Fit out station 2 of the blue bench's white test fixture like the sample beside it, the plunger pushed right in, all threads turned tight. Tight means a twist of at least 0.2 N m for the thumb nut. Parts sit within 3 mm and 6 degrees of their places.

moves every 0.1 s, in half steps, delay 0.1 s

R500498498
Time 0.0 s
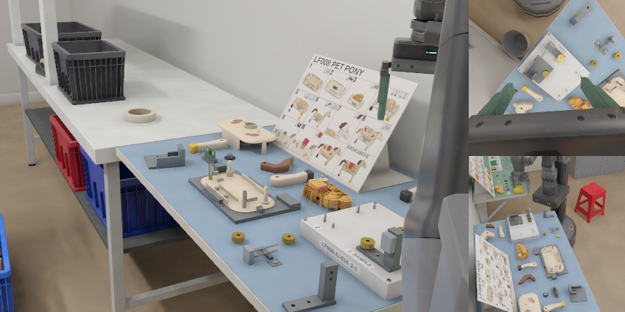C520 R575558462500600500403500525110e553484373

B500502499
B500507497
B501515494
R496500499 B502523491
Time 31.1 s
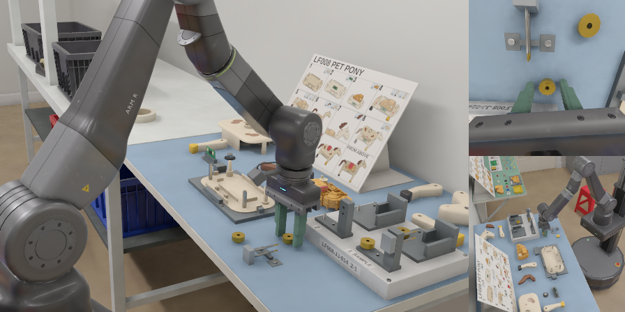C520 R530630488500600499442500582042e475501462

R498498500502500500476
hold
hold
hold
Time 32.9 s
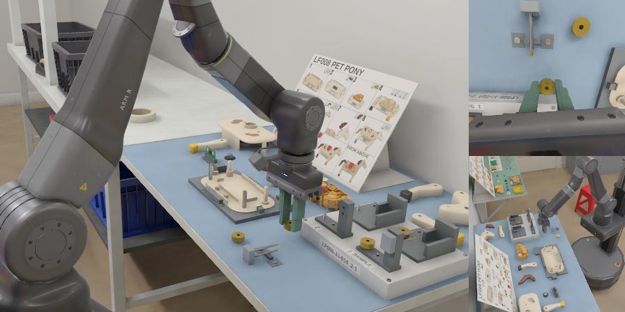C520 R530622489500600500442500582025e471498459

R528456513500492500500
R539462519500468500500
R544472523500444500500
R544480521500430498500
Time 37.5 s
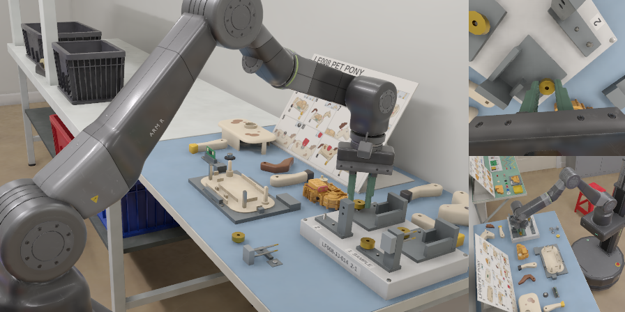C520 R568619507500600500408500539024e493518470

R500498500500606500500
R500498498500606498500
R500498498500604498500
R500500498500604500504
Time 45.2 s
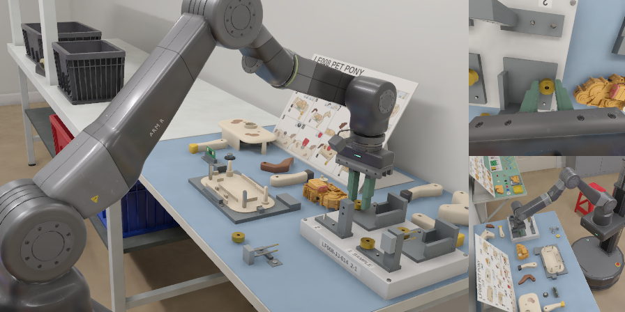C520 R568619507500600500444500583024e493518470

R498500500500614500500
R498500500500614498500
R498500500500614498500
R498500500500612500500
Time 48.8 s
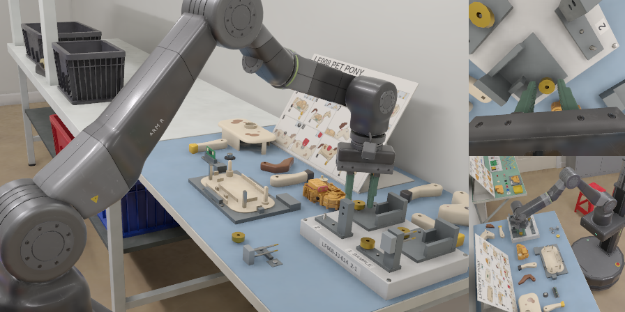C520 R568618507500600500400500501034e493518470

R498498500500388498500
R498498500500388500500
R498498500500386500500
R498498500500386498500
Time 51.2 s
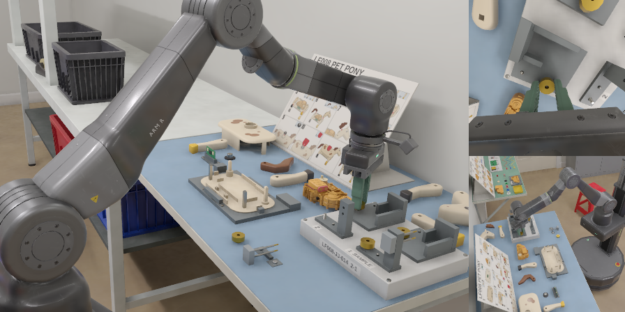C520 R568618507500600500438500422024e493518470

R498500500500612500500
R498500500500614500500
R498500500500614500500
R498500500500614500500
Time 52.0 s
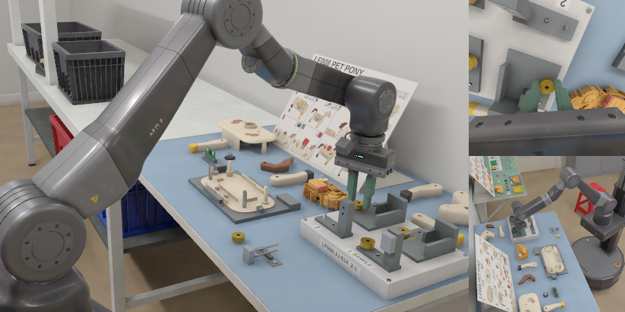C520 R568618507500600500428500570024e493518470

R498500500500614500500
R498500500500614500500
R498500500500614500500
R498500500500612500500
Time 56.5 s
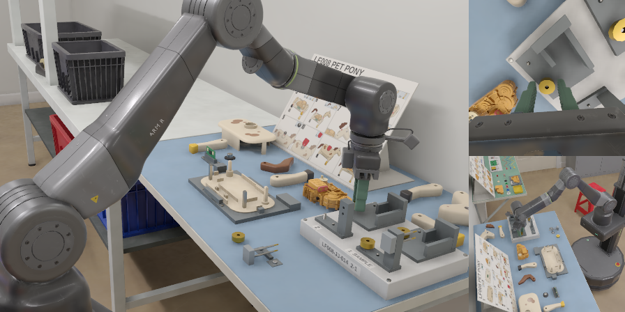C520 R568619507500600500497500400034e493518470

hold
R498498500500500498484
hold
R498498500500500500500
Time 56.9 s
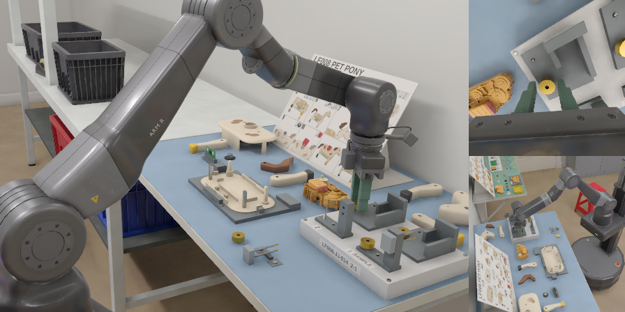C520 R568619507500600500508500400034e493518470

hold
hold
hold
R498498500500508500493
R498498500500546500500
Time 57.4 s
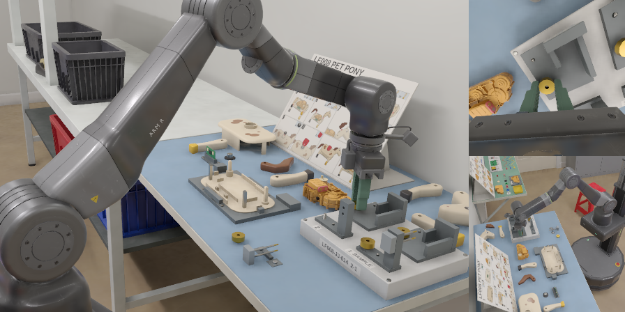C520 R568619507500600500508500400024e493518470

R498500500500588500504
R498500500500610500500
R498500500500614500500
R498500500500614500500
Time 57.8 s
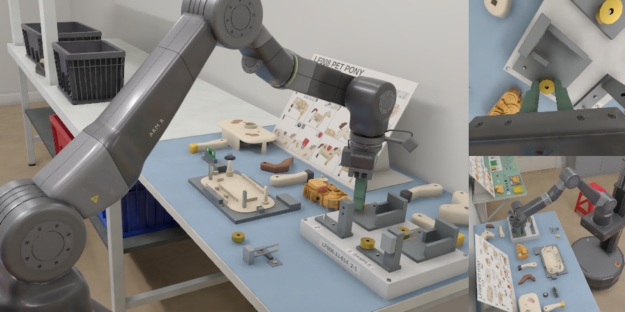C520 R568619507500600500456500410024e493518470

R498500500500614500500
R498500500500612500500
R498500500500612500500
R498500500500614500500
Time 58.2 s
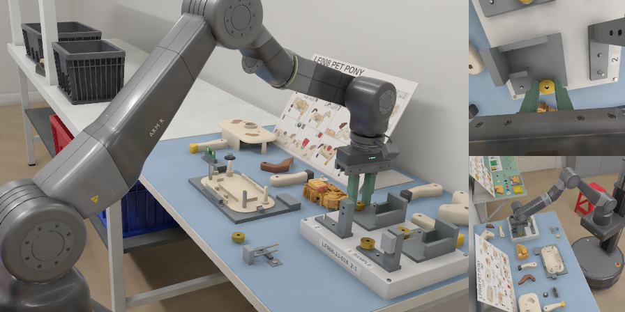C520 R568619507500600500404500473024e493518470

R498500500500614500500
R498500500500614500500
R498500500500614500500
R498500500500612500500
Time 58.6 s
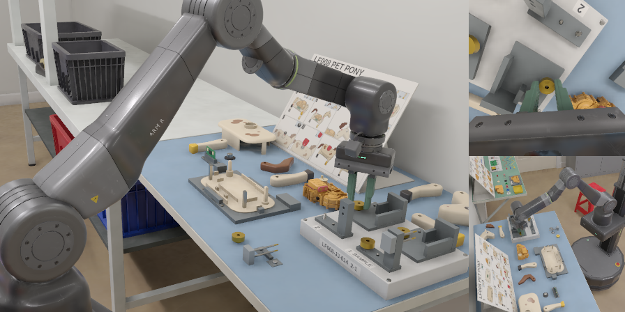C520 R568619507500600500416500554024e493518470

R498500500500612500500
R498500500500614500500
R498500500500614500500
R498500500500614500500
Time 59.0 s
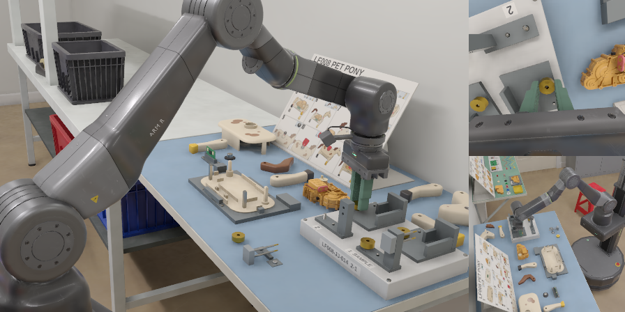C520 R568619507500600500494500600024e493518470

R498500500500614500500
R498500500500612500500
R498500500500612500500
R498500500500614500500
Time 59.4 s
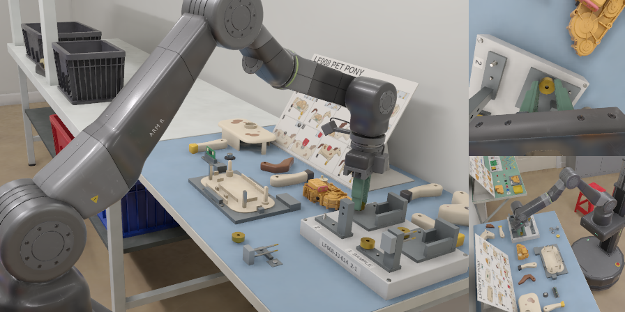C520 R568619507500600500570500572024e493518470

R498500500500614500500
R498500500500614500500
R498500500500614500500
R498500500500612500500
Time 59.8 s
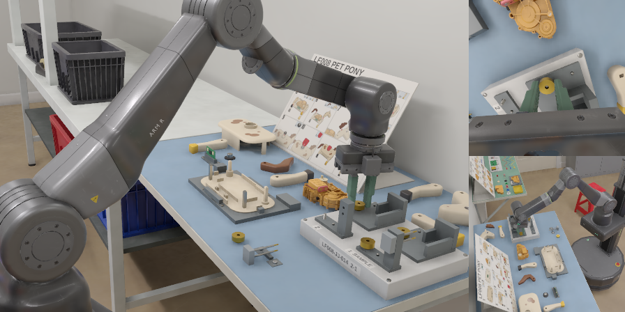C520 R568619507500600500600500506024e493518470

R498500500500606500510
R498500500500568500500
hold
hold
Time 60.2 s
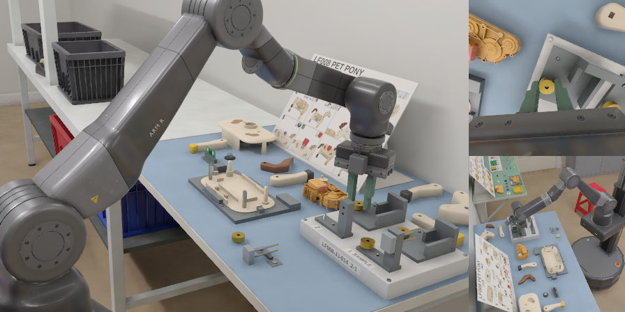C520 R568619507500600500580500440030e493518470

hold
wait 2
R498498500500494500500
R498498500500454500500
R498498500500412500500
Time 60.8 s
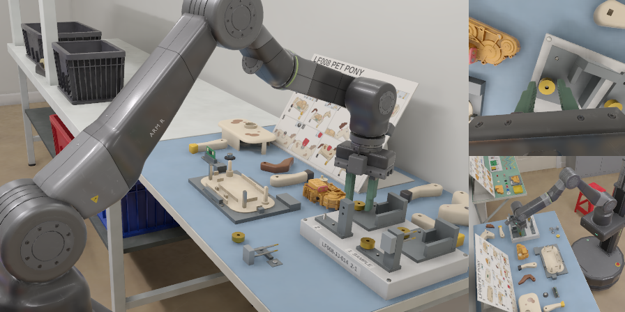C520 R568619507500600500580500441034e493518470

R498498500500392500500
R498498500500388500500
R498498500500386498500
R498498500500386500500
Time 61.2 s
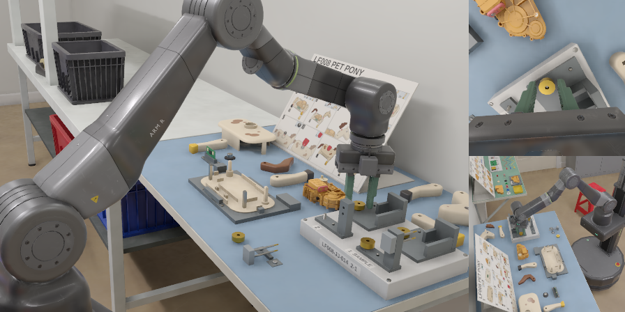C520 R568619507500600500600500509034e493518470

R498498500500386500500
R498500500500386500500
R499498498500386500500
R499498498500388500500
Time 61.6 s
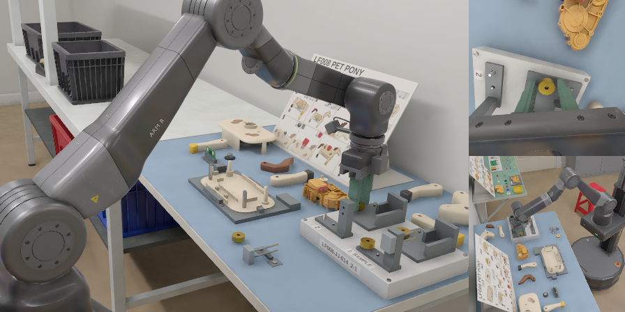C520 R568619507500600500560500580034e493518470

R498498500500388500500
R498498500500386500500
R498498500500386500500
R498498500500388500500
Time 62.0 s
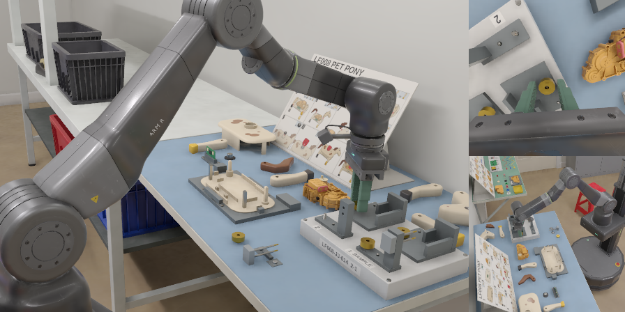C520 R568619507500600500470500595034e493518470

R498498500500388500500
R498498500500386500500
R498498500500386500500
R498498500500386498500
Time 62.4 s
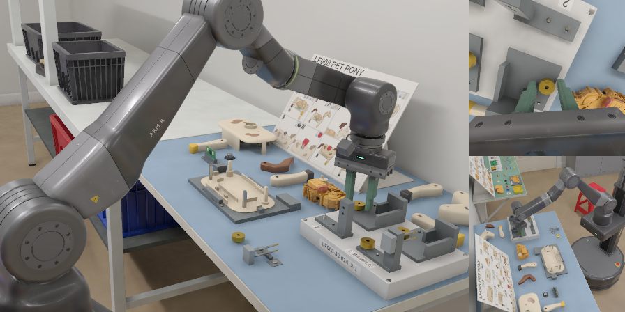C520 R568619507500600500414500551034e493518470

R498498500500388498500
R498498500500388500500
R498498500500386500500
R498500500500386500500
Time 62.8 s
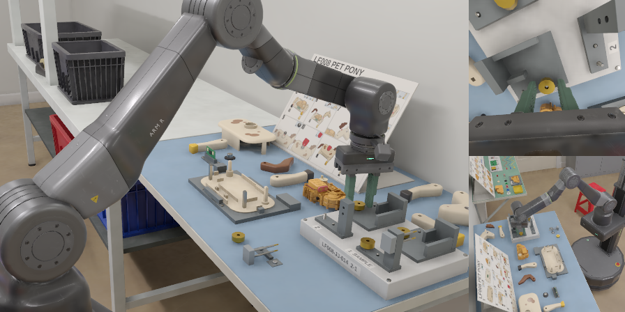C520 R568619507500600500408500461034e493518470

R499498498500388498500
R498498500500388498500
R498498500500386500500
R498498500500394500500
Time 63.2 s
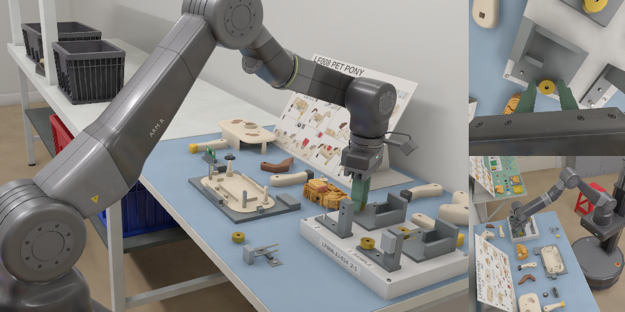C520 R568619507500600500458500409034e493518470

R498498500500434500500
R498498500500476500500
hold
R498498500500500498484
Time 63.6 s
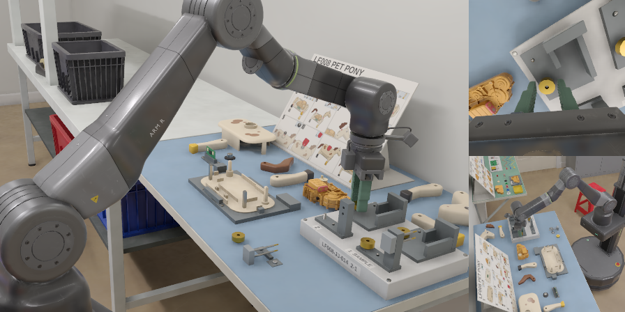C520 R568619507500600500508500400034e493518470

hold
R498498500500500500500
hold
hold
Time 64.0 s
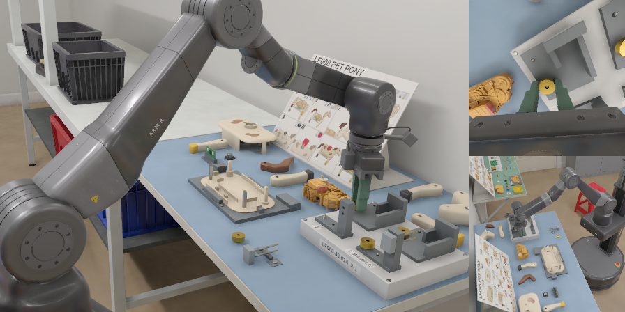C520 R568619507500600500508500400025e493518470

hold
R498500500500508500493
R498500500500546500500
R498500500500588500504
R498500500500610500500
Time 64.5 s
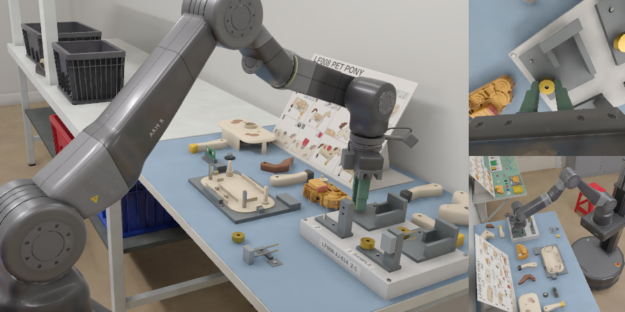C520 R568619507500600500494500400024e493518470

R498500500500614500500
R498500500500614500500
R498500500500612500500
R498500500500612500500
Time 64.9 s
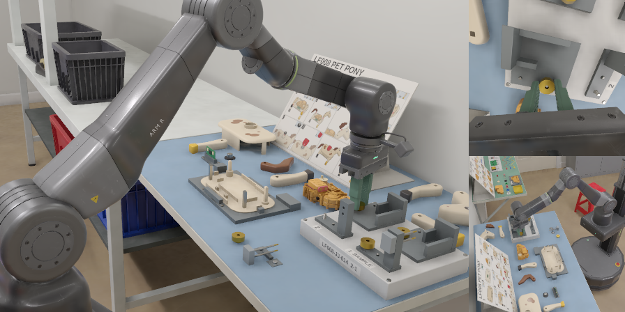C520 R568619507500600500417500445024e493518470

R498500500500614500500
R498500500500614500500
R498500500500614500500
R498500500500614500500
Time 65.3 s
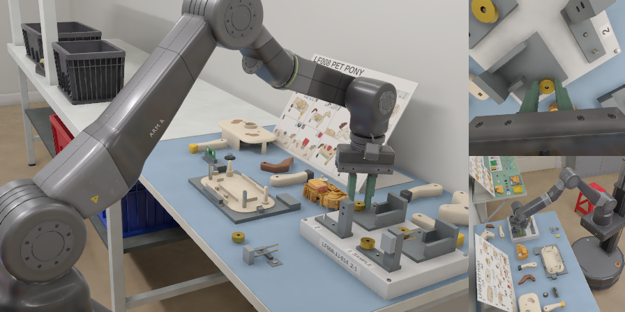C520 R568619507500600500401500515024e493518470

R498500500500614500500
R498500500500612500500
R498500500500612500500
R498500500500614500500
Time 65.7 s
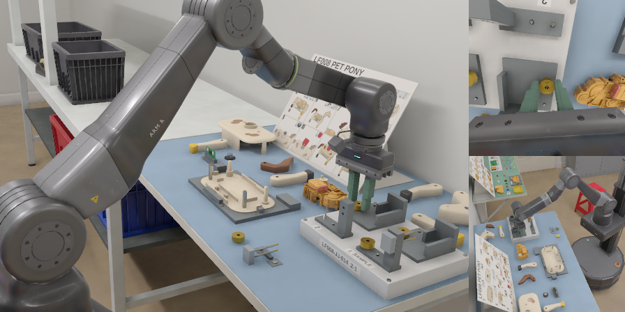C520 R568619507500600500454500589024e493518470

R498500500500614500500
R498500500500614500500
R498500500500610500500
R498500500500594500500
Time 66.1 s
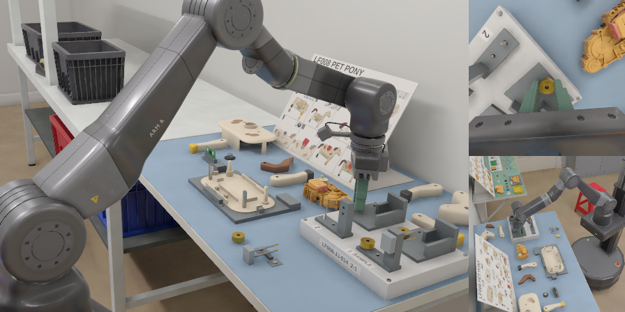C520 R568619507500600500525500597024e493518470

R498500500500578500500
R498500500500570500500
R498500500500568500500
R498500500500568500500
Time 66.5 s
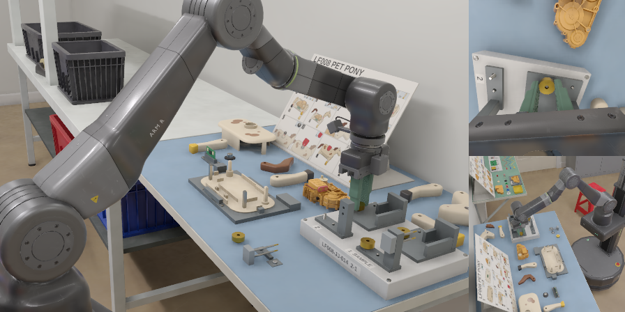C520 R568619507500600500577500564024e493518470

R498500500500568500500
R498500500500568500500
R498500500500566500500
R498498500500492500500
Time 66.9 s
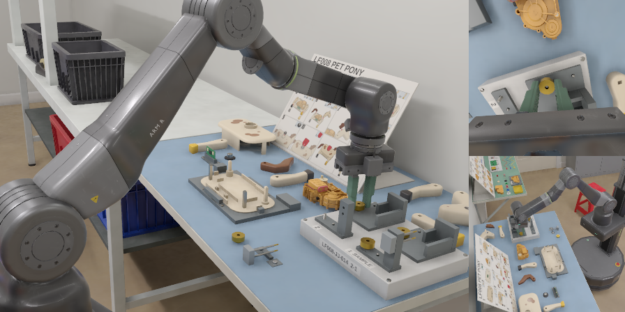C520 R568619507500600500598500520024e493518470

hold
hold
hold
hold
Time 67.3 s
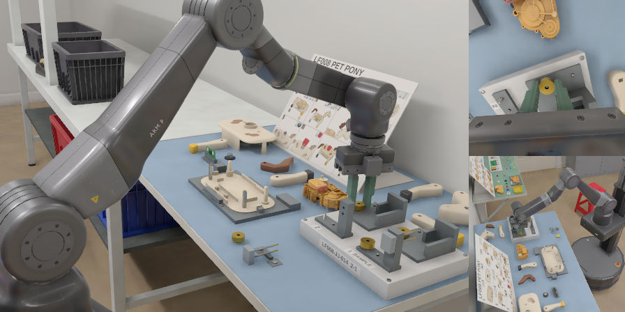C520 R568619507500600500597500523024e493518470

R498498500500526500500
R498498500500552500500
R498498500500552500500
R499498498500536500515
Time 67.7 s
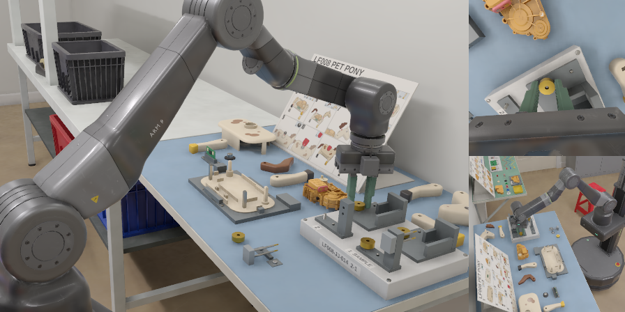C520 R568619507500600500600500501025e493518470

R499498498500518500500
hold
R498498500
hold
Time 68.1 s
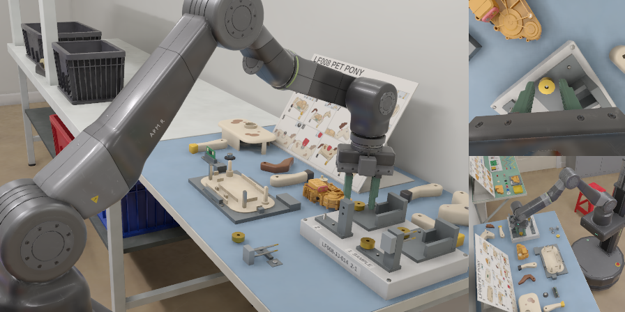C520 R568619507499600500599501490040e493518470

hold
R498482500
R496464499
R488444497
R477436493500498500500
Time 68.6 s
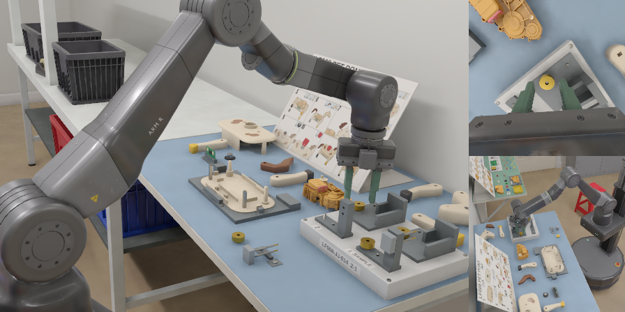C520 R567614507500600500599500490040e492517470

R461446489500488500500
R448470486500472500500
R439492482500450500500
R435502479500432500500
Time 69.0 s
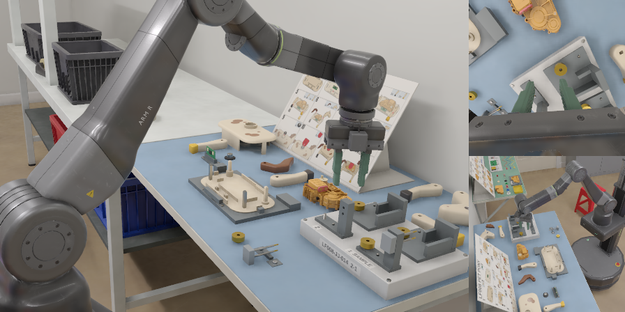C520 R557606504500600500599500511040e483507465

R437506481500424500500
R438506484500422500500
R441506482500422500500
R441504480500420500500
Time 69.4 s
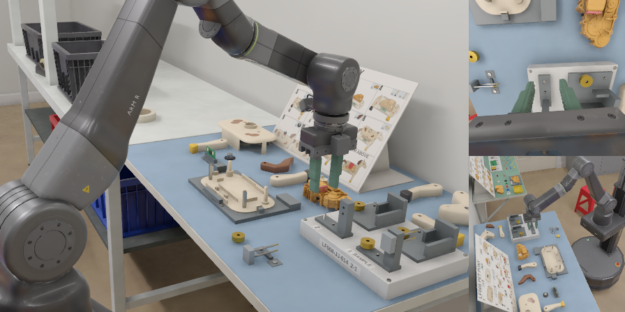C520 R544607500500600500578500563040e475500461

R441504482500420500500
R441506482500422500500
R441506482500422500500
R441504482500420500500
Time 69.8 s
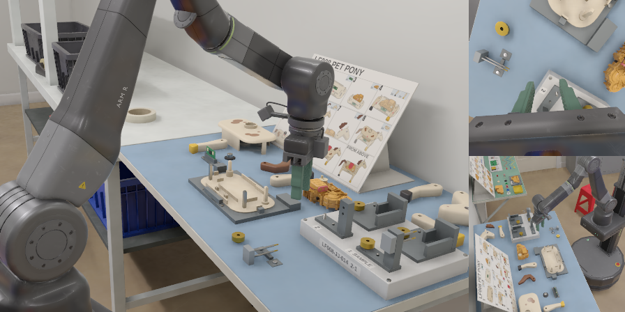C520 R533608497500600500537499593040e469496458

R441504482500420500500
R441506482498422500500
R441506482498422500500
R441506482500422502500
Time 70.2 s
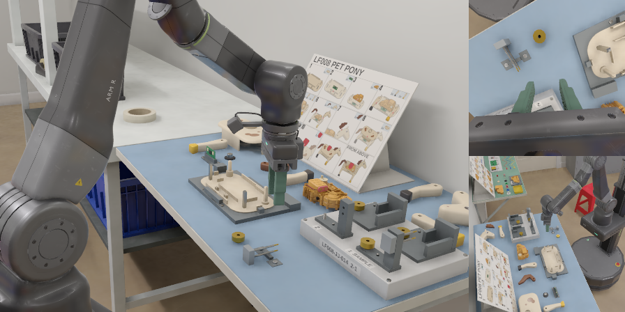C520 R521610493501600500479500598040e461492455

R437510481500426502500
R437518479500434500500
R448536484500454500500
R463552489500476500500
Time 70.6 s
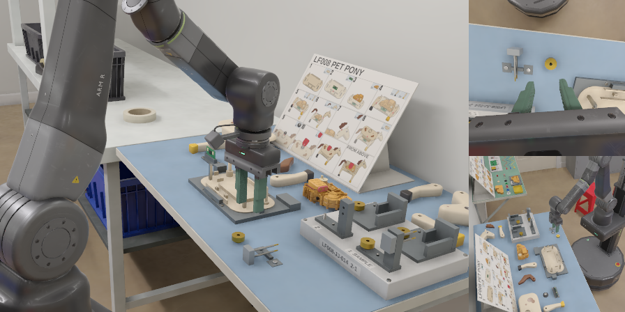C520 R508613489501600500433500574040e455489451

R481552494500490500500
R493536496
R499518498
hold
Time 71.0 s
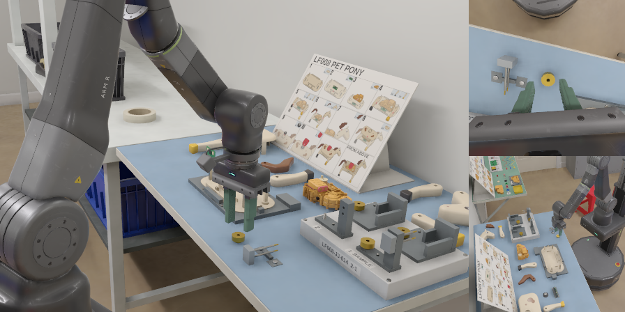C520 R504623488500600500428500569040e457491456

R498500500
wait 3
R500498498
R500500498
R500500498
hold
hold
R498512500
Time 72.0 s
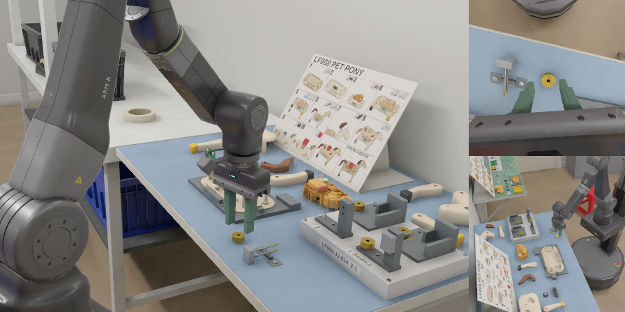C520 R504623488500600500428500570040e457491456

R498526500
R500532500
R498528500
R498518500
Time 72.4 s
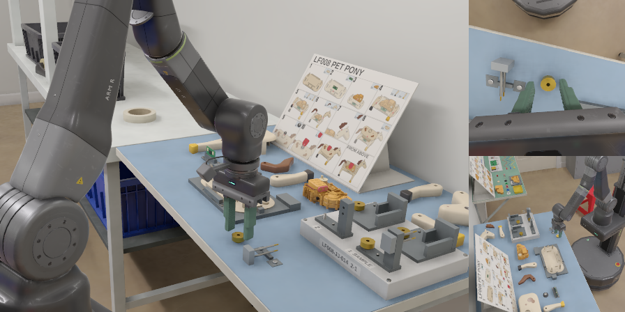C520 R504629488500600500428500570040e460494460

hold
hold
R499498498500500500478
hold
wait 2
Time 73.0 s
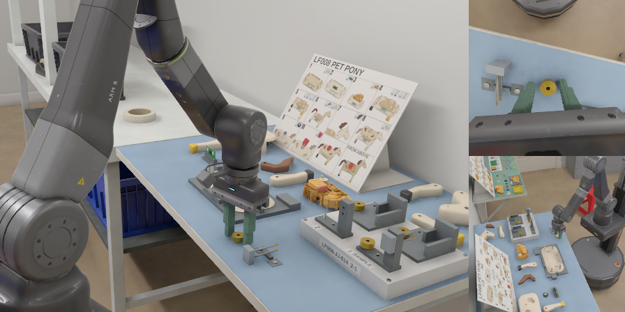C520 R504630488500600500428500570040e461494461

hold
hold
R500496500
R500484500
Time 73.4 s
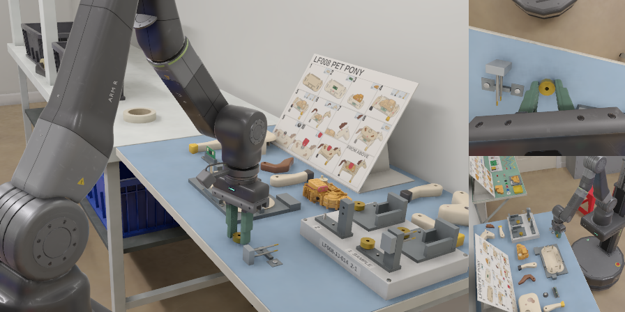C520 R504630488500600500428500570026e461494461

R498470500500500500490
R499464498
R499466498
R500478498
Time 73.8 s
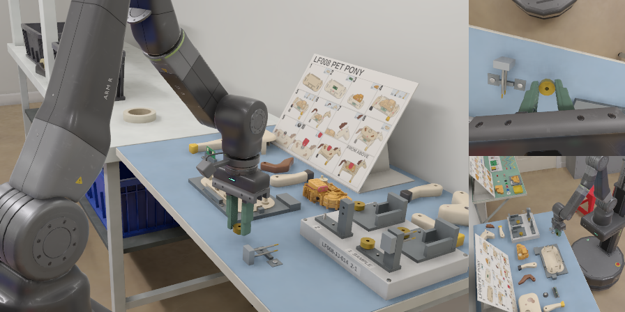C520 R504623488500600500428500570026e457491456

hold
hold
R498500500
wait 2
R514492501500496500500
